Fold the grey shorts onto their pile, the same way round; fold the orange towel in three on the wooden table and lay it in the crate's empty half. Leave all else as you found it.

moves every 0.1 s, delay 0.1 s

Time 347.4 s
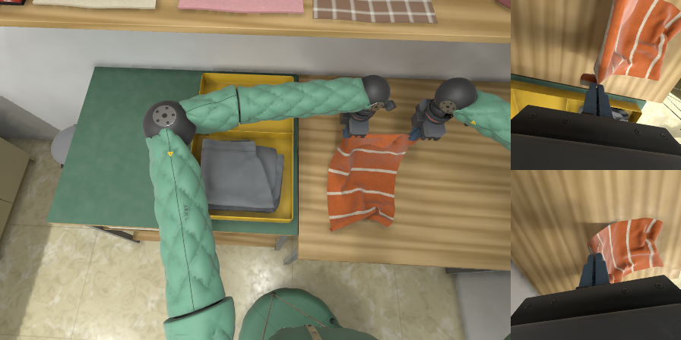C569 R621712355499600500493499400002e711657266 L569712359499600500494500400002e447647328

R501518520 L500519521
R500520521 L500520521
R499519521 L500519521
R500520521 L500520521
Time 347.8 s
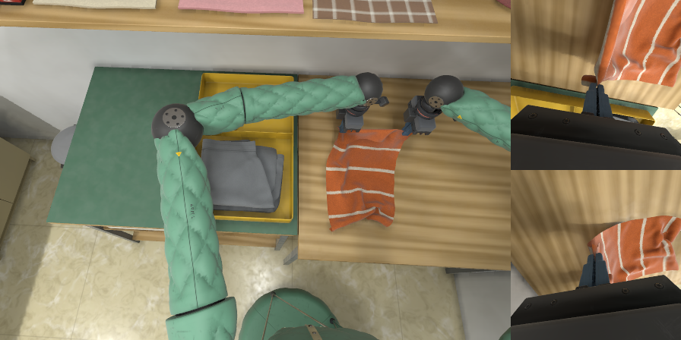C569 R621721365499600500494500400002e707660271 L570721368499600500494500400002e450652329

R500519521 L500519520e516516504
R501519521 L500519521e517516504
R500519520 L500519521e517515504
R500519521 L500520521
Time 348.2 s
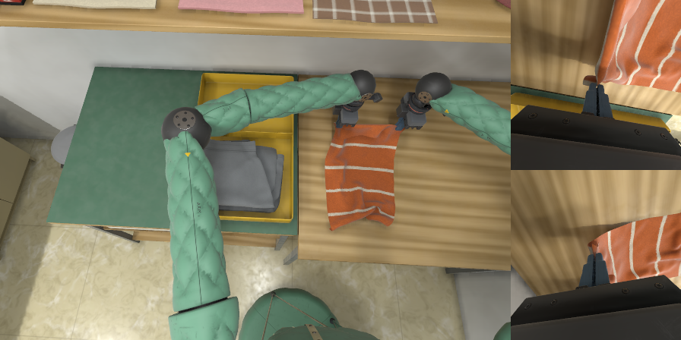C569 R622729374499600500493500400002e702664277 L570729377499600500494500400002e454657330

R500518521 L500518521
R500518521 L500519521
R500519521 L500520520
R500518521 L500519520
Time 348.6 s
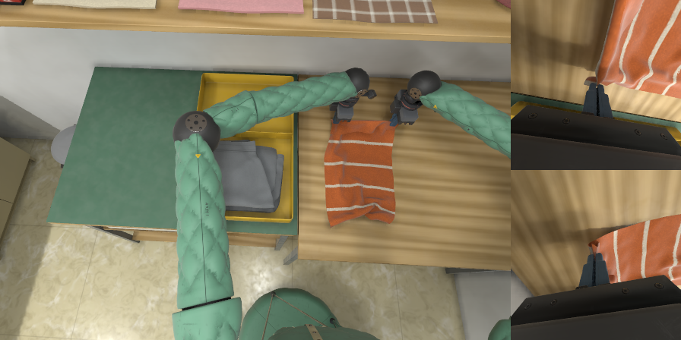C569 R623740385499600499494499400002e697668282 L571740388499600500494500400002e460663331

R500519520 L500519521e523517502
R500517518 L500517519e524515502
R501514516 L500514516
R500509512 L500509512
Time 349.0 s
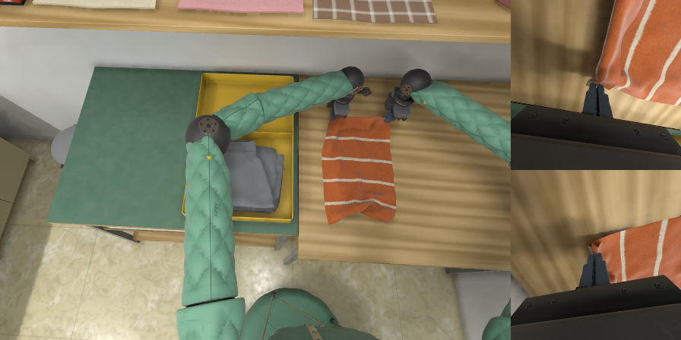C569 R623749394499600499494499400002e691673288 L572749397499600500494500400002e466668331

R499508508 L499507508
R499503504 L499502504
hold
hold
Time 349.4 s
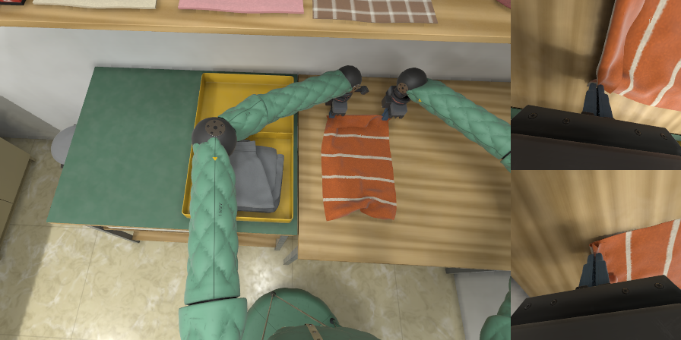C569 R623753398499600500494500400002e688674290 L572753402499600500494500400002e469671331

hold
hold
R499498503 L499499502
R499499507 L499500506
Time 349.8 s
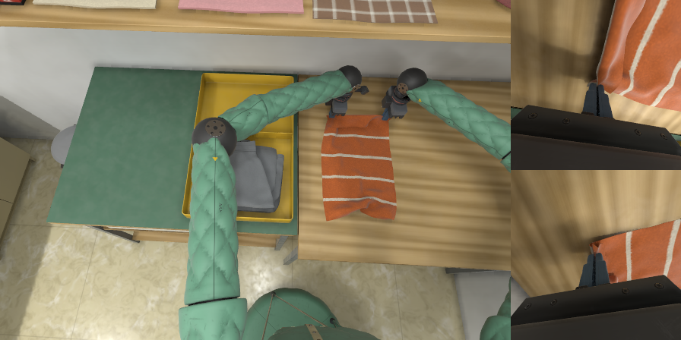C569 R624753398499600500494500400002e688674290 L572753402499600500494500400002e469671331

R499500510 L499500510
R500500512 L500500512499500499500
R500499513500500499500 L500500513
R500499513 L500501513
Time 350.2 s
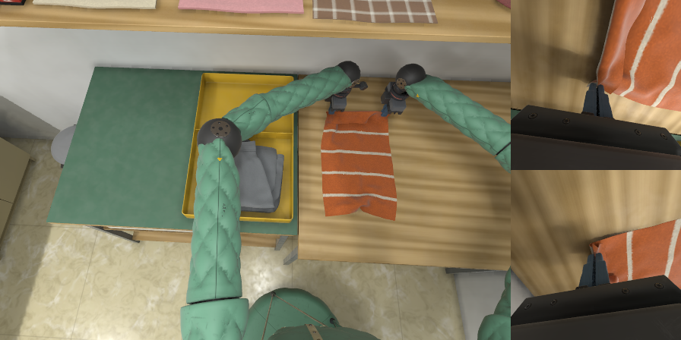C569 R624754403499600500494500400002e685675293 L572753406500600499494499400002e472672331

R500499513 L500500513
R499499513 L500500512
R499499510 L499499509e521506499
R500499506 L499499506e521505500
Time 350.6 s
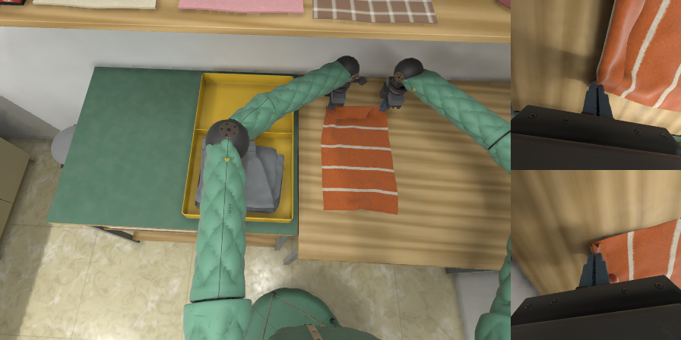C569 R624754409500600500494500400002e680675296 L573754412500600499494499400002e477674331

hold
hold
hold
hold
hold
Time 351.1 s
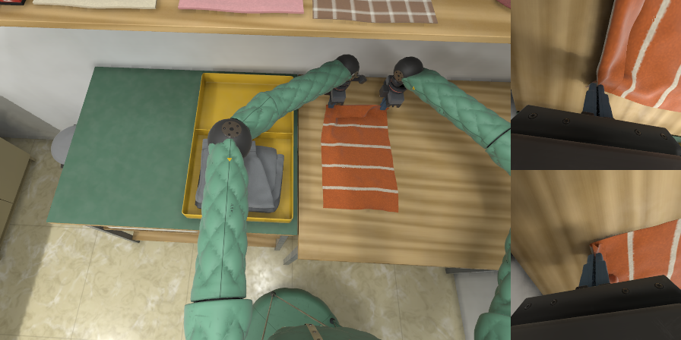C569 R624755411500600500494500400002e678676297 L573755414500600499494499400002e478673331

B503500500
L499498499 B507500500
B511500500
L499500500 B514500500
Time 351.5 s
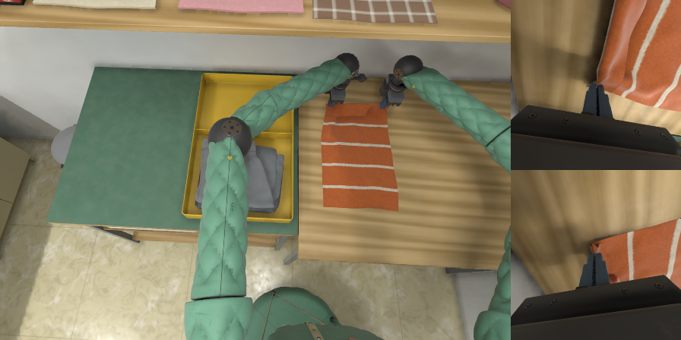C569 R624754413500600500494500400002e678676299 L573754416500600499494499400002e479673333

B516500500
B518500500
B518500500
B517500500
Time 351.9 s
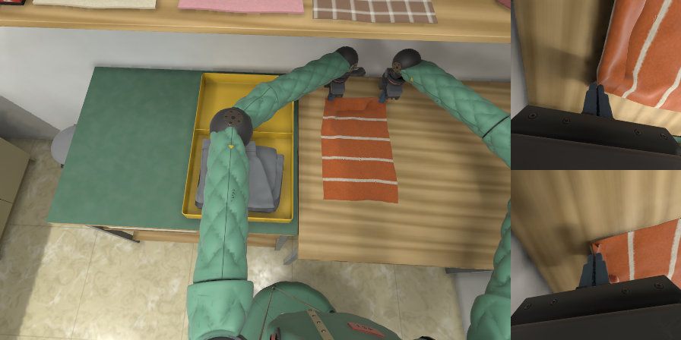C569 R625755421500600500494500400002e679676306 L573755424500600499494499400002e479673340

B515500500
B511500500
B507500500
hold
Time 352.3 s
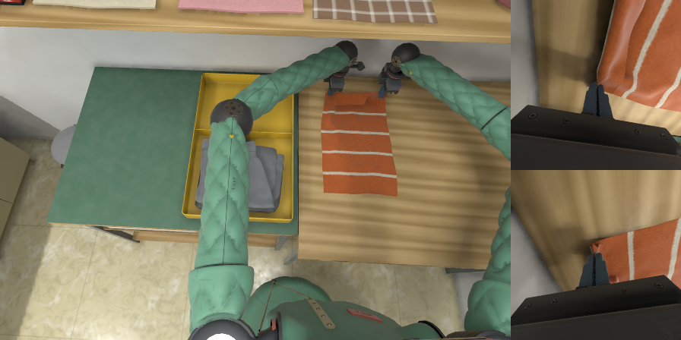C569 R625755426500600500494500400002e680676312 L574755429500600499494499400002e479673346

hold
hold
hold
hold
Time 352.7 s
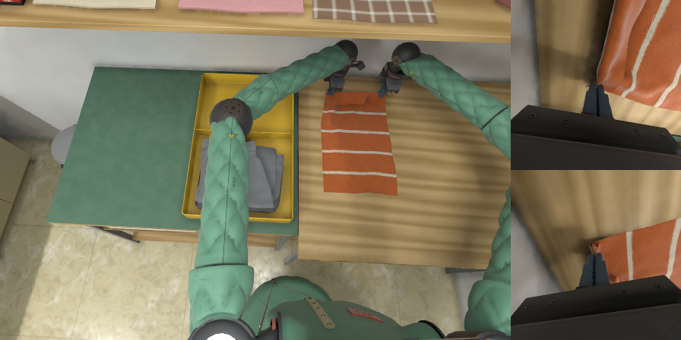C569 R625754426500600500494500400002e680675313 L574754429500600499494499400002e479673347

R499499499 L499499499
hold
hold
hold
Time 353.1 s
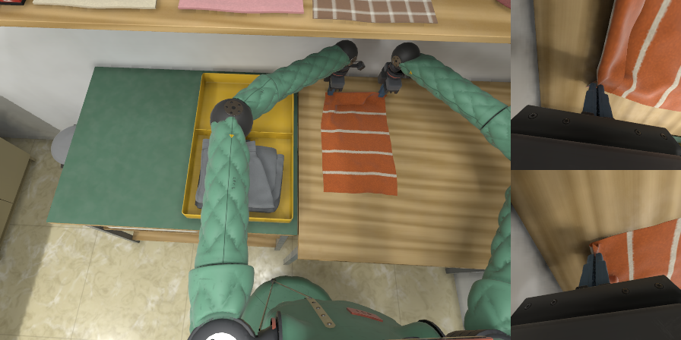C569 R625755426500600500494500400002e680676313 L574755430500600499494499400002e479673347

R499493498 L499494497
R499489496 L499489496
R499485493 L498485494
R499483491 L498483491
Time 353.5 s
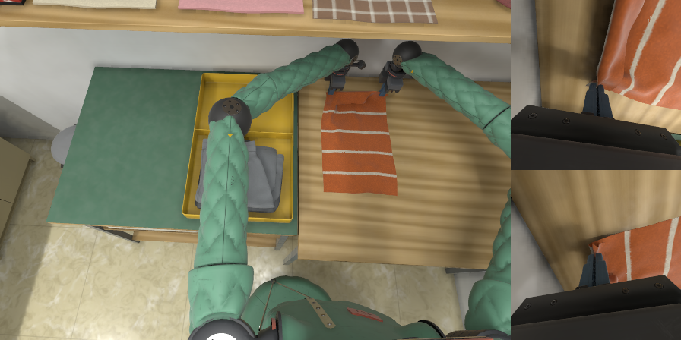C569 R625753426500600500494500400002e680675312 L574753429500600499494499400002e478672347

R499484490 L499483490
R499486489499500500500 L499485489
R499488488497500500500 L499488488498500500500
R499489486496500500500 L498490486496500500500
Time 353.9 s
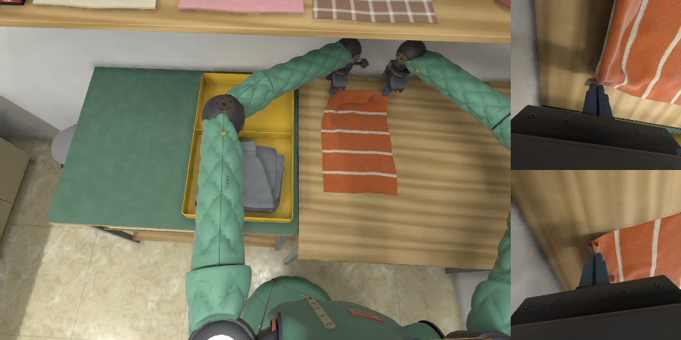C569 R625746421500600499494499400002e684672310 L573746424500600499494499400002e474669347

R498490484496500500500 L498491484495500500500e506501500
R498491481495500501500 L498491483495500501500
R498492480495500501500 L498491482495500501500
R498493479495500500500 L499492480495500500500
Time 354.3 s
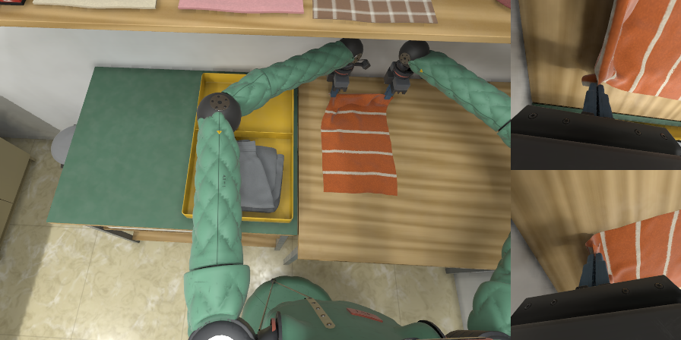C569 R625743415499600494494494400002e687670308 L573743419499600493494493400002e472667347

R498494480495500500500 L498494481496500500500
R498496480495500500500 L498496482496500500500
R499497480495500500500 L498498482494500500500
R498499480494500500500 L498499481493500500500e507506500
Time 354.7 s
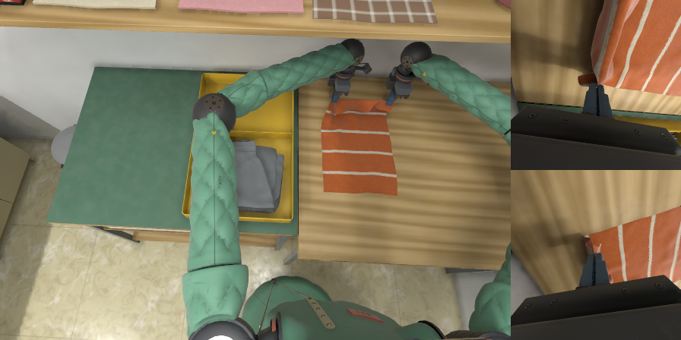C569 R624741406499599487494487401002e690670305 L572741411499599487494487401002e468667347

R498500481493500500500 L498500481494500500500e506508500
R498500481493500500500 L498500481494500500500e506511500
R498501480493500500500 L498502481493500500500e507513500
R499501480494500501500 L498501482494500501500e507509500
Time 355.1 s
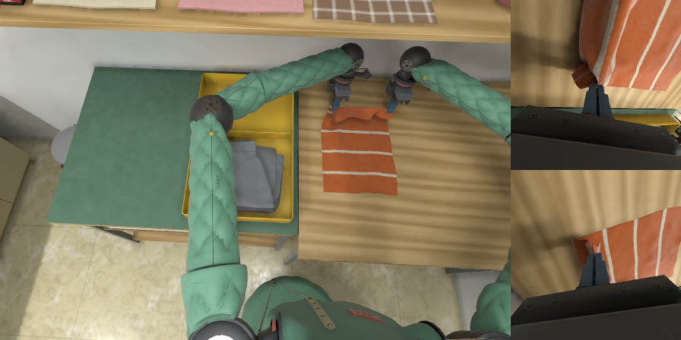C569 R623742397499597476494476403002e691670304 L572742402499597476494476403002e466668346

R499501480494500501500 L498502481494500501500
R498501480494500500500 L499501481493500500500
R497502482494500500500 L498502482493500500500
R498503482493500500500 L497504482494500500500
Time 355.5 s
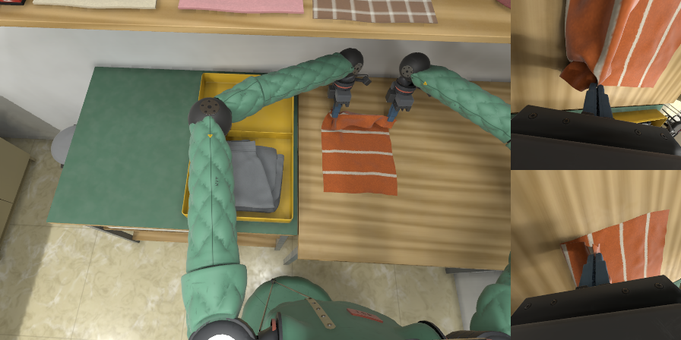C569 R623743390498595469494469405002e694672302 L572743395498595468494468405002e465671346

R499505480493500500500e496505503 L498506482495500500500
R498507479494500500500 L498507481494500500500
R498508481495500500500 L498508482494500501500
R499509484495500501500 L498509485494500501500
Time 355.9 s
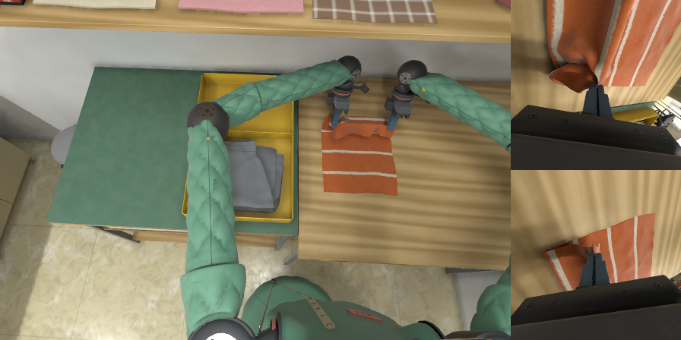C569 R622746382498592460494460409002e695673300 L571746387498592460494460409002e463675346

R499511489495500501500 L499511489495500500500
R499512494496500500500 L499513494496500500500e513512500
R498514498 L499514498
R499514500 L499514500501500500500
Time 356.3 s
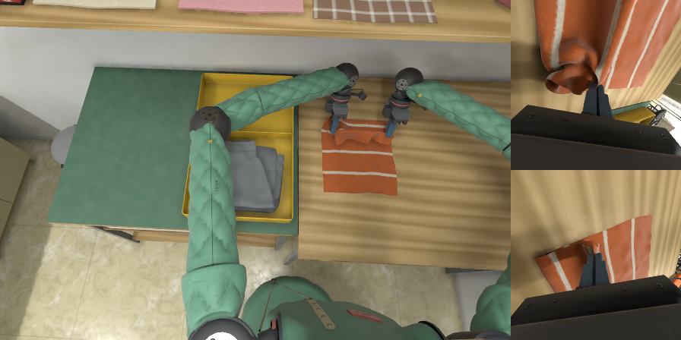C569 R622751377497589454495454412002e695676300 L571751383497588453495453412002e464679345

R499512501504500499500 L499513500505500499500
R499507502507500499500 L499508501507500499500
R500504501507500500500 L499504501507500500500
R500503501506500500500 L500502502505500500500
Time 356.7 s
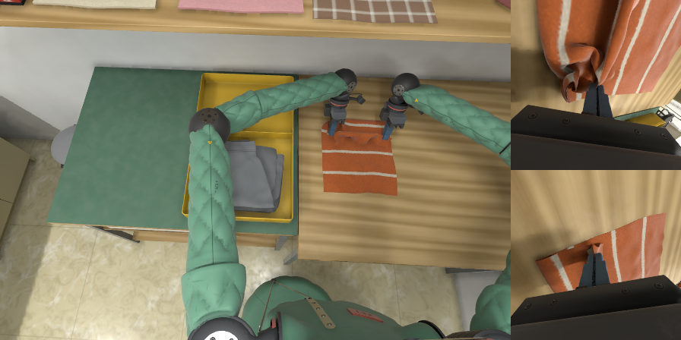C569 R622757378498591459494459409002e695678299 L571757383497591459494459409002e463681345

L500501501503500500500
R499499501
hold
hold
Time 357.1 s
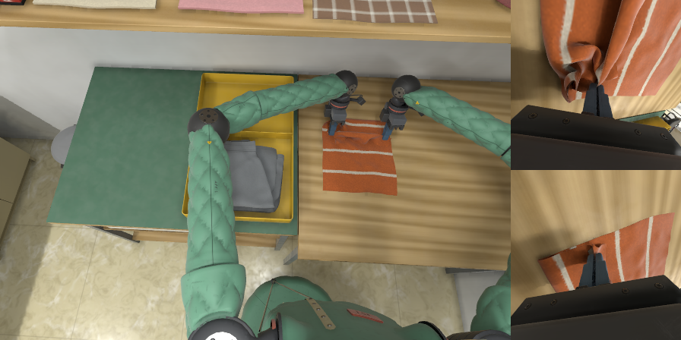C569 R622758378498593462494462408002e696678298 L571758384497593463494463407002e463680345

hold
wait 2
L498499499
hold
hold
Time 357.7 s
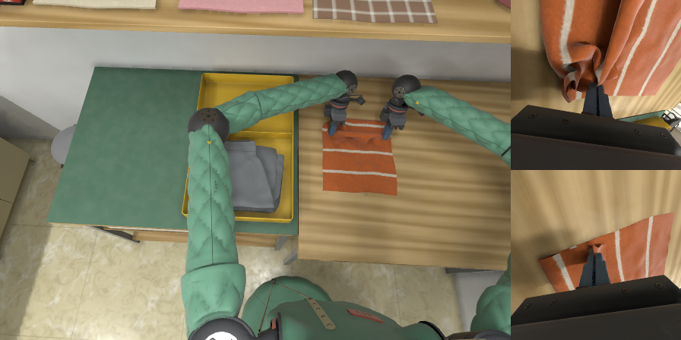C569 R622758378498593462494462408002e696678298 L571758384497593463494463407002e463680345

L499498499
hold
R499497499 L499497499
R499492499502500500500 L499492499501500499500
R499486500504500500500 L499486500503500499500
R500480501505500500500 L499480501505500500500e503489502
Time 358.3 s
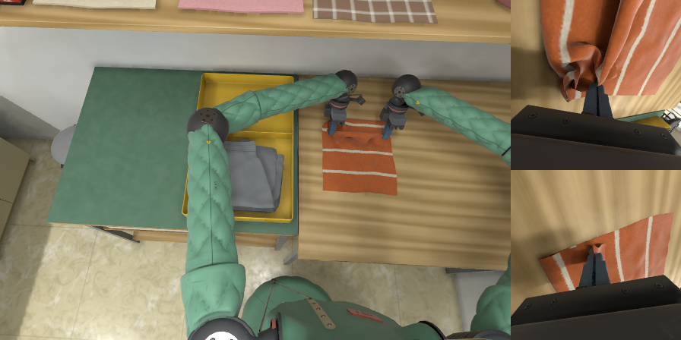C569 R622757378498593464494463407002e696678298 L571757384498593463494463407002e462680345

R500477502505500499500 L499476502506500500500e502486502
R500478504506501499500 L499477504506500499500e500489501
R500481505506500500500 L499482505506500499500
R500484507505500500500 L499484507505500500500
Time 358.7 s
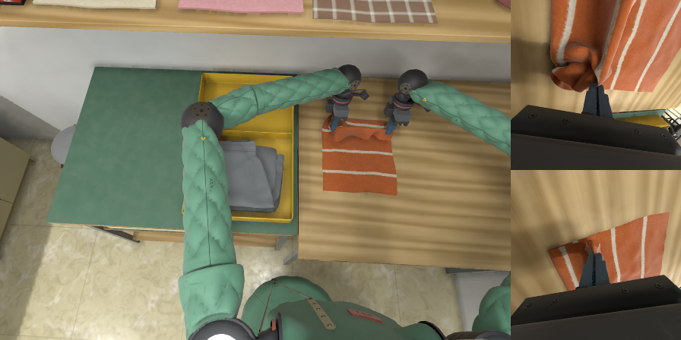C569 R622750380498595470494470405002e699674296 L571749385498595470494470405002e459673345

R500487509505500500500 L499487508505500500500
R500488513505500500500 L500488512505500500500
R501489517504500499500 L500489516504500500500
R501490521504500499500 L500490519504500500500
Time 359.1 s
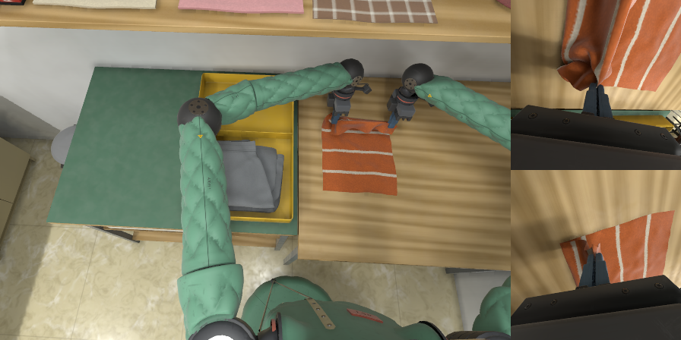C569 R623743384498598479494479403002e700671295 L571743390499598478494478403002e459669345

R500491523504500500500e486497514 L500492521504500499500e516498503
R500493522504500500500 L500494521504500499500
R500495521504500499500 L500495521504500500500
R500498520504500499500 L500497519504500500500
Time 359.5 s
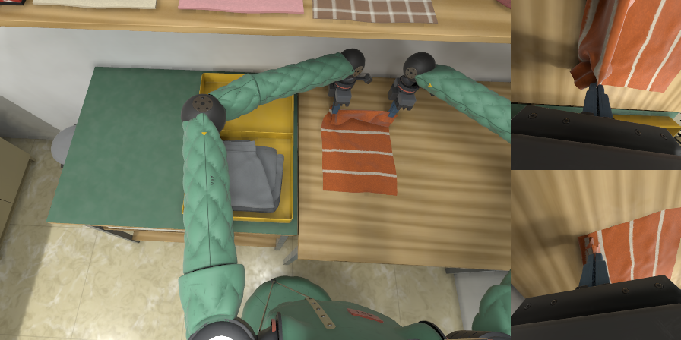C569 R624740393498599483494483402002e696669299 L571740398499598483494483402001e462666346

R500500520503500500500 L500499518504500500500
R500502520503500500500 L500502518503500500500
R500504520503500500500 L500504518503500500500
R500505519503500499500 L499506518e520507501
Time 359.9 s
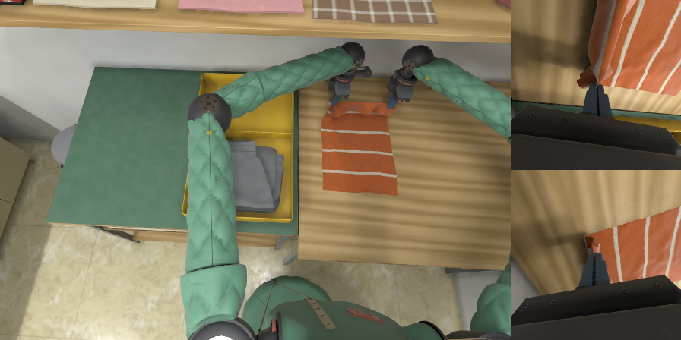C569 R624741404499599488494488401002e692670303 L572740408499599488494488401001e466667346

R501506519503500499500 L500507518503500500500
R500507518503500500500 L500507518503500500500
R500508518503500500500 L499508517503500500500
R500507518503500499500 L500508516503500499500
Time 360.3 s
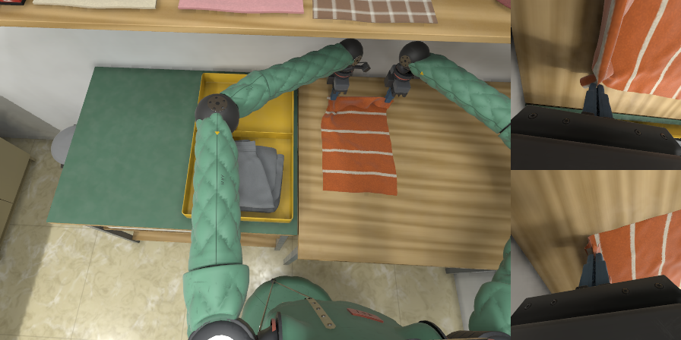C569 R625744412499600491493491401002e687671307 L573743416499600491493491401001e471668347

R500508517503500499500 L500508516504500499500
R500509515504500500500 L499509516504500500500
R500510515504500500500 L500510515503500500500
R500510513503500500500 L501510513503500500500
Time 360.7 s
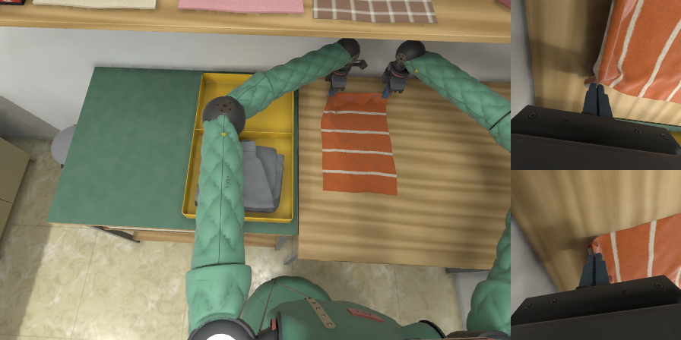C569 R625749421500600496493496400002e683673310 L573749425500600496493496400001e475671347

R500509511503500500500 L500510511503500500500e522510499
R500506508 L499508508503500500500
R499504506 L499504506
R499500502501500499500
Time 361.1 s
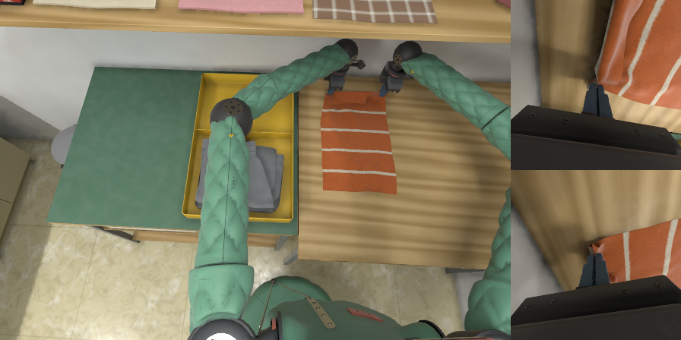C569 R626754426499600499493499400002e680676313 L573754430500600499493499400001e479673347

R499499499
hold
hold
R499497496 L499497495
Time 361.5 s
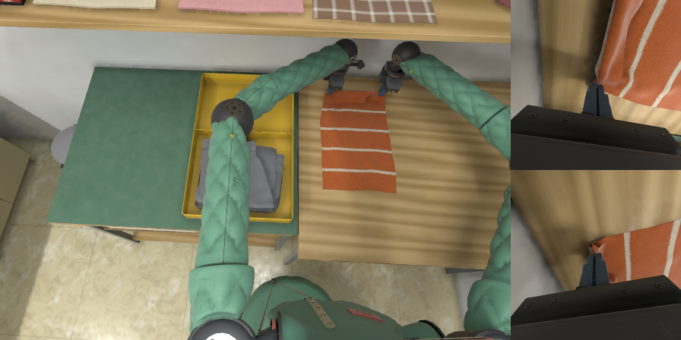C569 R626754427500600500493500400002e679676313 L573754431500600500493500400001e480673347

R498495492 L498496491
R498493489 L497494488
R498492486 L497493486
R499494484 L497495485
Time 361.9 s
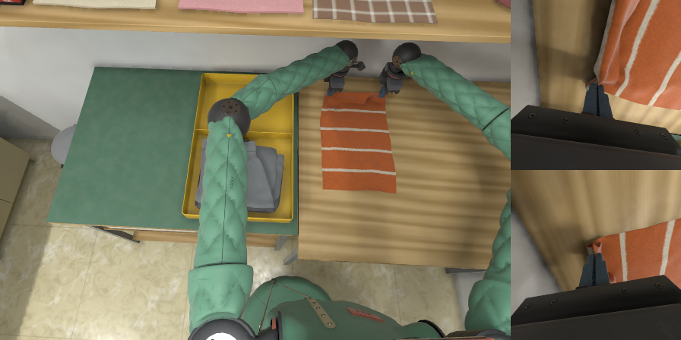C569 R625753425500600500494500400002e681676311 L573753428500600500493500400001e477672347

R499496484 L498497484
R498498485500500501500 L498498485
R498498485 L497498485e500502500
R498498484e502502498 L498498485
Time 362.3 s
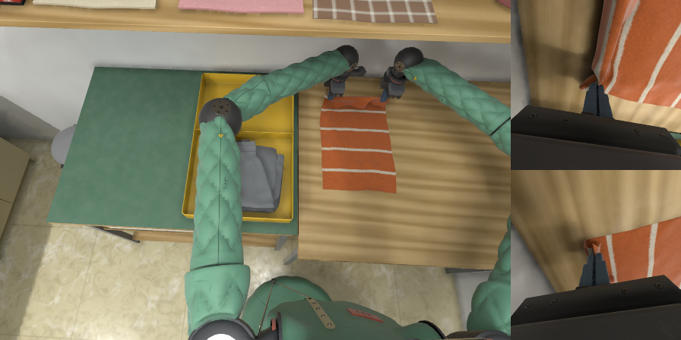C569 R625752418500600500493500400002e686675308 L572752421500600500493500400001e471672347

R498498483e502501498 L498497485
R499497484e502502498 L497497485
R498498484 L498499484
R498498484 L499499485
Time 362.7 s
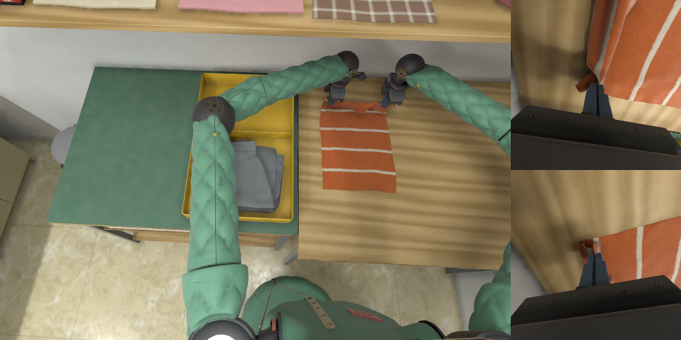C569 R624752411499600500494500400002e691674304 L572752415500600500493500400001e467670346

R499499483 L498498485500499500500
R498499483 L497498484
R498498484 L498498484
R498498484 L498499485
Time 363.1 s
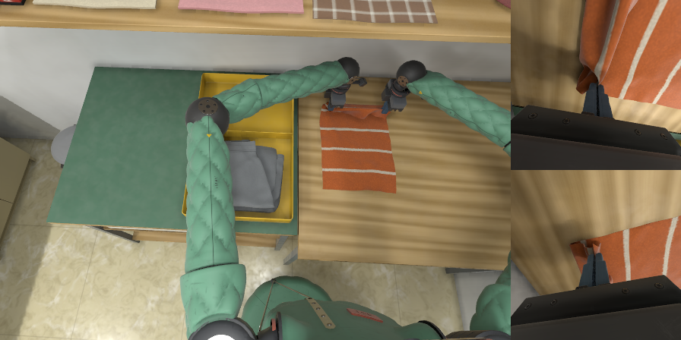C569 R624752404499600500493500400002e695674300 L571752409500600500494500400001e463670346

R498499484 L498500485
R498499484 L498500485
R499499484 L498500485e499503499
R499500486 L498499485e501501500
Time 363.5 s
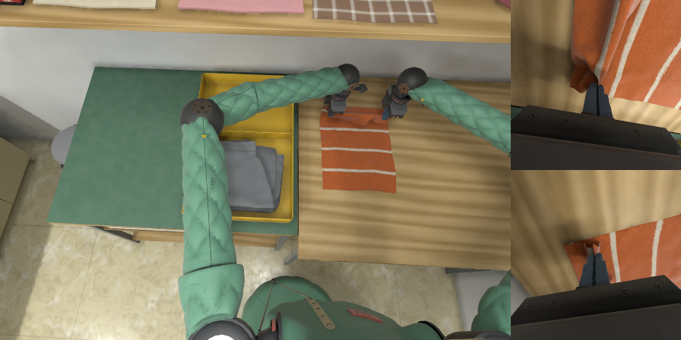C569 R623752397499600500493500400002e698674297 L571752402500600500494500400001e460670345

R498500488 L498499488
R498499490 L498500491
R499499492 L498500493
L499499495
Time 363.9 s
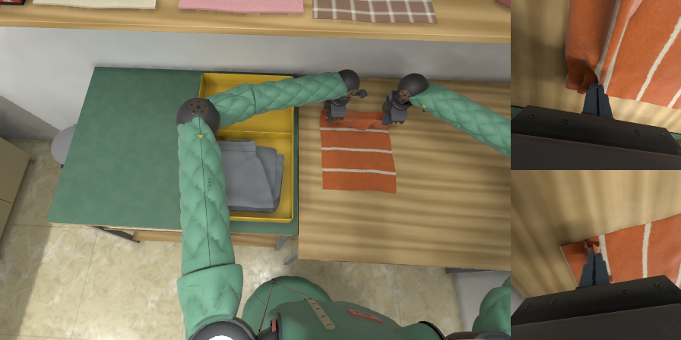C569 R623753392499600500493500400002e701674294 L570753397500600500494500400001e457669345

R499498498
hold
hold
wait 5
R499496501499500499500 L499496501499500500500
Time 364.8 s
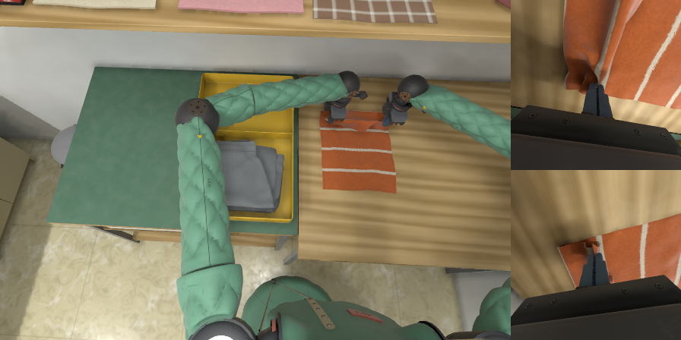C569 R623753391499600500493500400002e701674293 L570753396500600500494500400001e457669345

R499493503497500499500 L499493503497500500500
R499491505495500500500 L499491505495500500500
R499490507493500500500 L499490507494500500500
R500489507493500500500 L500490507493501500500
